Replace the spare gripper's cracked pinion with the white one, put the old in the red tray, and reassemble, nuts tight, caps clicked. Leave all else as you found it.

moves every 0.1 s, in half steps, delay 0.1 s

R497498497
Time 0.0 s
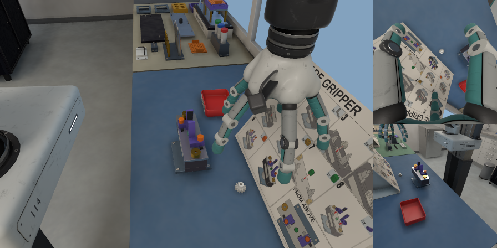C539 R527572332500600500496500600158t500410647i585472647m553573647r447573647l415472647e441457317

R492498506500502500500t500504500i496501500m498497500r502497500l504501500
R485498520502504499500t500507500i493502500m496494500r504494500l507502500
R474498540502510499500t500510500i491503500m494492500r506492500l509503500
R462500558500520500500t500510500i491503500m494492500r506492500l509503500
R453502575500528500500t500508500i491503500m494492500r506492500l510503500
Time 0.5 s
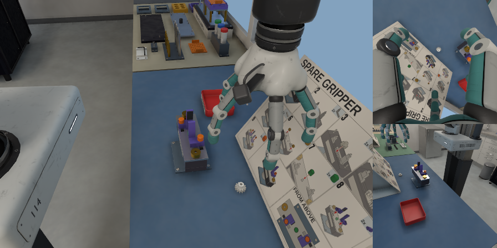C539 R523572340500600500504500600142t500421647i575475647m546564647r454564647l425475647e438457319

R450502584500534500500t500506500i490503500m494492500r506492500l510503500
R447504586501536502500t500505500i490504500m494491500r506491500l510504500
R447506589503538500500t500506500i490504500m494491500r506491500l510504500
R448510585503536500500t500507500i490503500m494491500r506491500l510504500
R452512579501532502500t500508500i489503500m493491500r507491500l510503500
